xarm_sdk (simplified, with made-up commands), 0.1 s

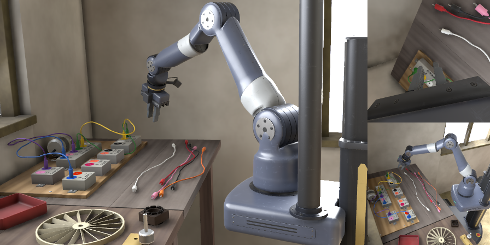R 627 -246 131, 33 -25 -91, -87 28 -40, 24. Base. Camera -314 1203 458, 48 -86 -20, -88 -48 -4
arm.set_servo_cartesian([626.7, -246.1, 131.0, -156.3, -7.2, -111.0])
arm.set_gripper_position(189)
base.move(0.0, 0.0, 0.0)

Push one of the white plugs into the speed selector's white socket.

arm.set_servo_cartesian([613.6, -250.0, 124.0, -156.6, -14.7, -105.1])
base.move(-0.1, 0.0, 0.0)
